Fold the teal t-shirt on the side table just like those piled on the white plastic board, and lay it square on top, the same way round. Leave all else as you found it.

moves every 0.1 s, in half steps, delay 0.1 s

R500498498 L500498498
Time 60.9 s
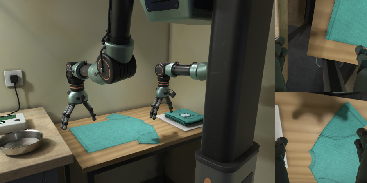C514 R534598525500600500426500433126t500425646i512574647m488574647e586526467 L435592478500600500574500567126t500575645i512426647m488426647e484521416

B504504494
B513513479
B526523460
B534530448
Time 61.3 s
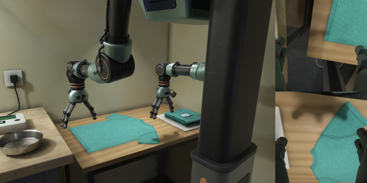C514 R535598526499600500423500436126t500425646i512574647m488574647e585526466 L435591482499600500577500564126t500575645i512426647m488426647e481521418

B535531447
B529526457
B517515474
hold
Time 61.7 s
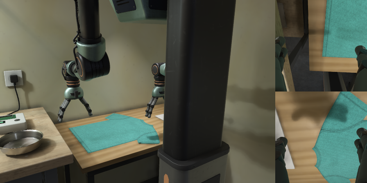C514 R529598530501600500415501447126t500425646i512574647m488574647e573526463 L424593501501600500585499553126t500575645i512426647m488426647e463521431

hold
hold
hold
hold
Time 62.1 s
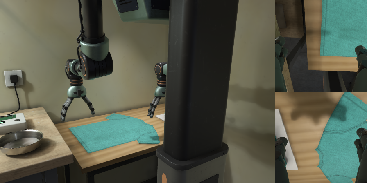C514 R534597529499600500415500447126t500425646i512574647m488574647e574526462 L429591500499600500585500553126t500575645i512426647m488426647e464521430

hold
hold
hold
hold
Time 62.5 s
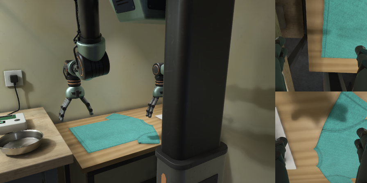C514 R531598530500600500415500447126t500425646i512574647m488574647e573526463 L426592501500600500585500553126t500575645i512426647m488426647e463521431

hold
hold
hold
hold
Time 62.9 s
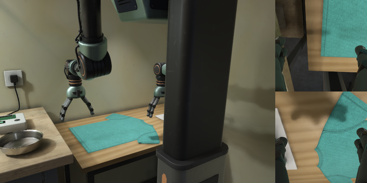C514 R532598529500600500415500447126t500425646i512574647m488574647e573526463 L427592500500600500585500553126t500575645i512426647m488426647e464521431

Re500506502 Le500506500
R500498498
hold
hold
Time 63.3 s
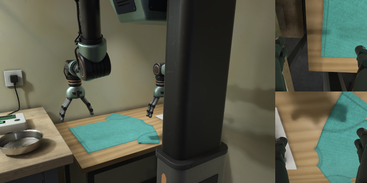C514 R532598530500600500415500447126t500425646i512574647m488574647e573527463 L427592501500600500585500553126t500575645i512426647m488426647e464522431

hold
Rt500501500i500499500m500499500 Lt500499500i500501500m500501500
R498498496500506500500t500509500i500491500m500491500 L500498496500506498500t500491500i500509500m500509500
R497496492500514500500t500512500i500488500m500488500 L505498493502514498500t500488500i500512500m500512500
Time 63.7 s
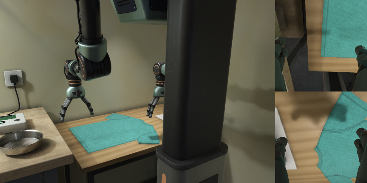C514 R532598530500600500415500448126t500426646i512573647m488573647e573527463 L427592501500600500585500553126t500574646i512427647m488427647e464522431

R497494488498518500500t500511500i500489500m500489500 L507498491502520498500t500489500i500511500m500511500
R497494488498520500500t500508499i500490499m500490499 L509498489502520496500t500492500i500511500m500511500
R497496488498522502500t500506500i500489500m500489500 L509498489502522496500t500493500i500511500m500511500
R495496487498524502500t500506500i500489500m500489500 L509498489504524496500t500494500i500511500m500511500
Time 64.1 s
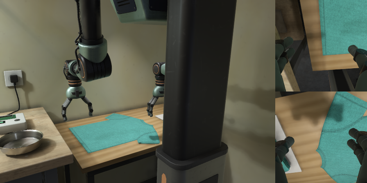C514 R531597528500600499409500459101t500440646i512557647m488557647e573527462 L428592499502600501591497541101t500561646i512442647m488442647e464522429

R496494485498526500500t500506500i500488500m500488500 L509498489504526496500t500494500i500511500m500511500
R494494483498526500500t500507500i500489500m500489500 L510498487504526496500t500494500i500511500m500511500
R494494483498528500500t500508500i500489500m500489500 L512498487505528494500t500493500i500511500m500511500
R494494483498530502500t500509500i500488500m500488500 L512498487505530494500t500492500i500511500m500511500
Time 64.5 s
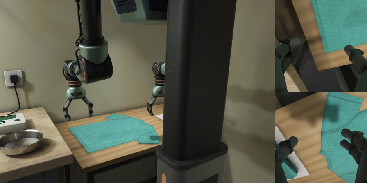C514 R530596525499600497403499476080t500447646i512544647m488544647e572527460 L430592497505600504597494523080t500553646i512456647m488456647e465523426

R494494483498532502500t500509500i500488500m500488500 L512498487504532496500t500491500i500512500m500512500
R494494483498532502500t500509500i500489500m500489500 L512498485506532497500t500491500i500512500m500512500
R494494483498532500500t500508500i500495500m500495500 L514498485507532495500t500491500i500505500m500505500
R494494481496534500500t500511500i500496500m500496500 L512498485507534495500t500490500i500505500m500505500
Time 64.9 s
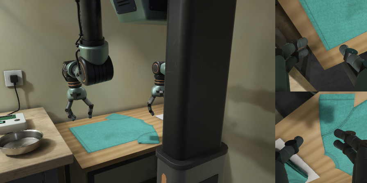C514 R528595522498600496400498502054t500459646i512530647m488530647e571527456 L433592495510599506599490498055t500541646i512470647m488470647e467525422

R492494481496534502500t500512500 L512498483506534497500t500489500
R494494481498534502500t500506499i500493499m500493499 L512498483508534497500t500497499i500505499m500505499
R494494481498534500500t500503500i500499500m500499500 L514498485508532497500t500489497i500510497m500510497
R494494481498534500500t500502500 L514498485508532497500t500496499i500502499m500502499
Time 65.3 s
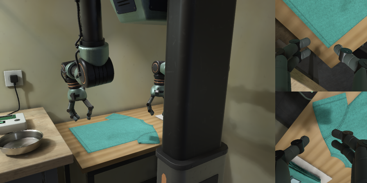C514 R527594518496600495403498523040t500469645i512526647m488526647e571527454 L435592492514599508596489476043t500533646i512473646m488473646e467525419

R492494483498532502500i500502500m500502500 L514498485508532497500t500490498i500504499m500504499
R494494483498534502500 L512498485510534497500t500501501i500495501m500495501
R494492483498532502500 L514498485510532497500i500495501m500495501
R494494481496532500500 L512498487508532499500
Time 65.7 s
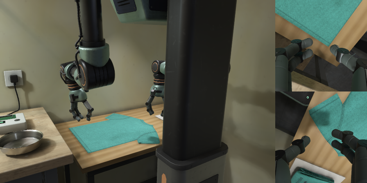C514 R526593515494600494411498546040t500471646i512528647m488528647e570526451 L438591489518598511588489454034t500527644i512475646m488475646e468526416

R494494481496532500500 L514498485506530501500
R494494483498532502500 L512498487506530503500
R496494485498530502500 L512498487506528503500
R496496485498528500500 L511498489506528503500
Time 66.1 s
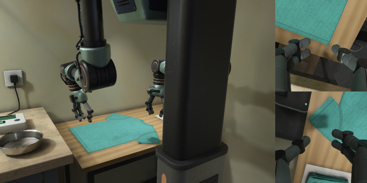C514 R524592511492599493425498567040t500471646i512528647m488528647e569526447 L440591487519597512574493433040t500529645i512472646m488472646e470527412

R496496485498526500500 L511498489506526503500
R496494485498524500500 L511498489506524503500
R495494487498522502500 L509498489506522503500
R495496487498520502500 L509498491504520502500
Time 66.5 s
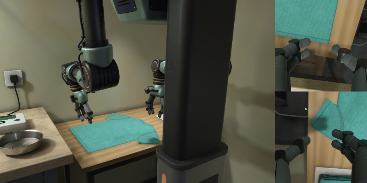C514 R523592509491599493437500578040t500471646i512528647m488528647e568525445 L442591485520597512563497422040t500529645i512472646m488472646e472527411

R497496488500518500500 L509498493504518502500
R499496490500516500500 L507498493504516502500
R499498494500510500500 L505498494
hold
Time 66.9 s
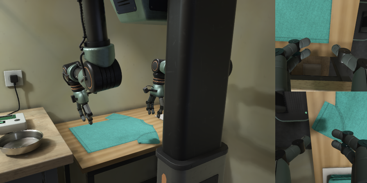C514 R522591507490599494447500585040t500471646i512528647m488528647e568524442 L444591484519597512553500415040t500529645i512472646m488472646e474527409

hold
hold
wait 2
R502496496 L500498496
hold
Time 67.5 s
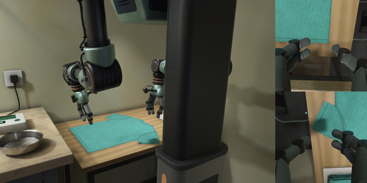C514 R522591507490599494447500585040t500471646i512528647m488528647e568524442 L444591484519597512553500415040t500529645i512472646m488472646e474527409

L500498496
hold
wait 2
R500502498 L502502498
R500512498e502516500 L502512498500502500500e500514502
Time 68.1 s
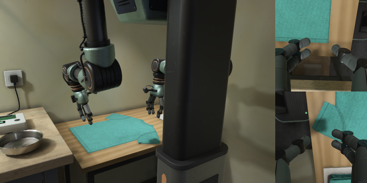C514 R522591507490599494447500585040t500471646i512528647m488528647e568524442 L444591483519597512553500415040t500529645i512472646m488472646e474527409

R502528498e502532500 L502528498e500532502
R502544498e502546502 L500542498e500544502
R500554498e502546502 L500552500e498546500
R500552498e502544502 L500552498e498544500
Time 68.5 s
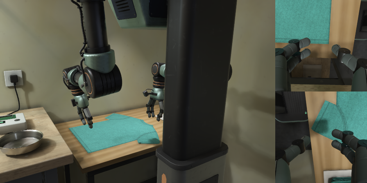C514 R522598507490599494447500585040t500471646i512528647m488528647e568532442 L444598483519597512552500415040t500529645i512472646m488472646e474534409

R500544498e502544502 L500544498e500542500
R500538498e502544500 L502540498e502544500
R500540498e500544500 L502540498e502544500
R502542498e502546502 L502542498e500544500
